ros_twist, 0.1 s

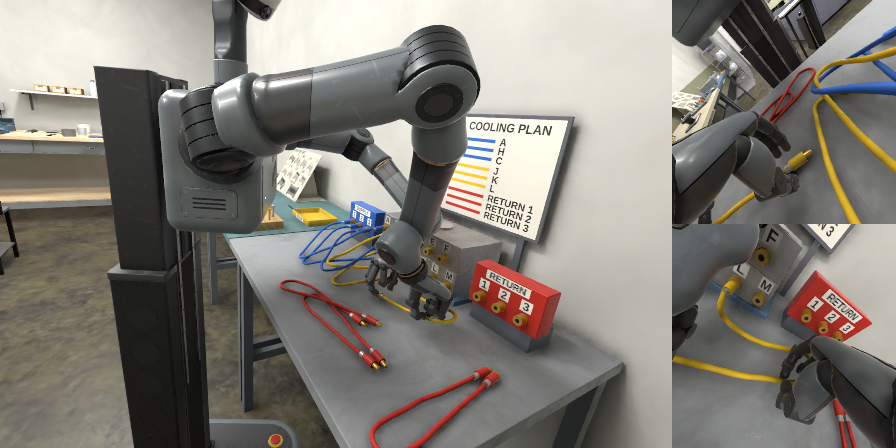R 497 -62 855, 0 0 -100, 98 19 0, 0, tips 18 43 107, 25 60 109, 6 45 63, -14 43 56. L 425 82 858, 0 -1 -100, 92 38 0, 35, tips 17 -21 123, 26 -72 125, 6 -73 125, -13 -40 66. Base. Camera 226 -708 1279, 7 95 -30, 100 -5 8

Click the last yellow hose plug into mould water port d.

right_twist: {linear: {x: 0.000, y: 0.000, z: 0.000}, angular: {x: 0.00, y: 0.00, z: 0.00}}
right_gripper: {position: 0.000}
right_thumb: {thumb_x: 0.000, thumb_y: 0.000, thumb_z: 0.000}
right_index: {index_x: 0.000, index_y: 0.000, index_z: 0.000}
right_middle: {middle_x: 0.000, middle_y: 0.000, middle_z: 0.000}
right_ring: {ring_x: 0.000, ring_y: 0.000, ring_z: 0.000}
left_twist: {linear: {x: -0.003, y: -0.004, z: -0.031}, angular: {x: 0.00, y: 0.00, z: 0.00}}
left_gripper: {position: 0.035}
left_thumb: {thumb_x: 0.000, thumb_y: 0.000, thumb_z: 0.000}
left_index: {index_x: 0.000, index_y: 0.000, index_z: 0.000}
left_middle: {middle_x: 0.000, middle_y: 0.000, middle_z: 0.000}
left_ring: {ring_x: 0.000, ring_y: 0.000, ring_z: 0.000}
cmd_vel: {linear: {x: 0.000, y: 0.000}, angular: {z: 0.00}}
